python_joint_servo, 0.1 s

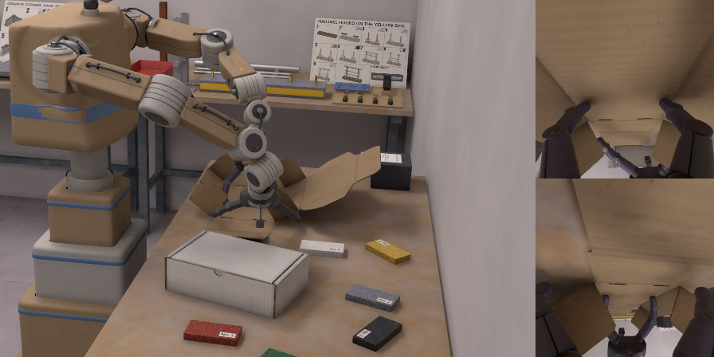R joints 89 22 -130 51 -26 56 -42, 485 -180 17, -14 63 -77, -99 -15 5, 126, tips 0 -101 127, 0 101 129. L joints 89 -9 -116 54 -39 22 -16, 451 -75 18, -1 -48 -88, 100 0 -1, 101, tips 0 59 146, 0 -58 146. Torso joints 444. Base. Camera 715 -2002 786, -10 94 -34, 99 12 3
right.servo_j([1.550, 0.386, -2.261, 0.887, -0.460, 0.973, -0.739])
right.gripper.move(0.126)
right.move_thumb(0.000, -0.101, 0.127)
right.move_index(0.000, 0.101, 0.129)
left.servo_j([1.545, -0.151, -2.020, 0.940, -0.688, 0.382, -0.286])
left.gripper.move(0.101)
left.move_thumb(0.000, 0.059, 0.146)
left.move_index(0.000, -0.058, 0.146)
torso.move(0.444)
base.move(0.000, 0.000, 0.000)

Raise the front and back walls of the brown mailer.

right.servo_j([1.520, 0.350, -2.246, 0.869, -0.441, 0.947, -0.740])
right.move_thumb(0.000, -0.102, 0.126)
right.move_index(0.000, 0.103, 0.128)
left.servo_j([1.527, -0.160, -2.031, 0.927, -0.683, 0.369, -0.288])
left.gripper.move(0.086)
left.move_thumb(0.000, 0.053, 0.148)
left.move_index(0.000, -0.045, 0.149)
